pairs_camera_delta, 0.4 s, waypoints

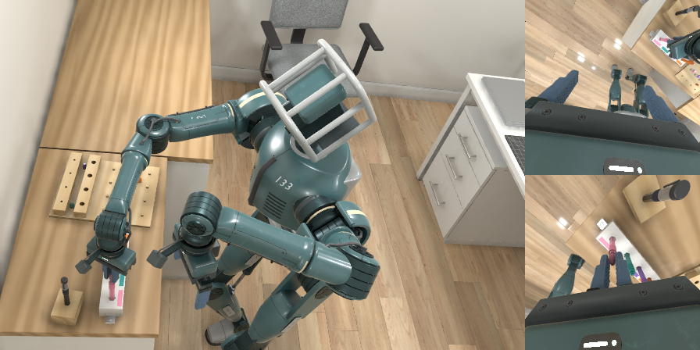R -382 254 1431, -19 66 72, -89 -42 15, 12. L -145 205 1126, -19 66 72, -42 -72 55, 110. Base. Camera 1428, 19 -67 -72

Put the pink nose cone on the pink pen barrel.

R: position x=+0 y=+2 z=+3 grip=-11 | L: position x=+0 y=+0 z=+0 | base forward=+0 left=+0 turn_left=+0.0
